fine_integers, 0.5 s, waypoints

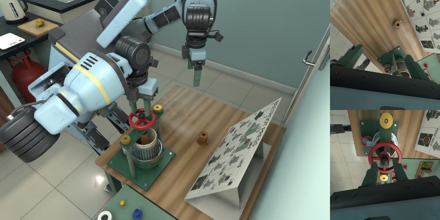R 377 -218 1070, 0 0 -100, 100 10 0, 36. L 468 21 1082, -1 0 -100, 52 -85 0, 102. Base. Camera 684 -655 1578, -32 64 -69, 90 43 -3
37687,-21768,107018,21062,23275,26,3600,46783,2067,108197,30237,8483,-106,10225,0,0,0

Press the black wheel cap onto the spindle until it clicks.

37725,-21752,105618,21067,23292,39,3600,46795,2065,108184,30239,8489,-111,10225,-20,-20,-3
